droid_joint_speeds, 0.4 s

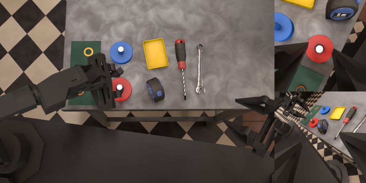R joints 51 -31 136 44 22 146, 242 -161 192, 32 81 -49, 84 -48 -24, 66. L joints 52 -4 115 4 45 159, 300 149 89, 21 -34 -92, -93 -35 -9, 42. Camera 108 65 881, 22 3 -98, 14 -99 0

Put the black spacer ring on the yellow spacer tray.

[0.00, 0.00, 0.00, 0.00, 0.00, 0.00, 0.00, -0.08, 0.09, 0.08, 0.26, -0.11, -0.21, 0.36]
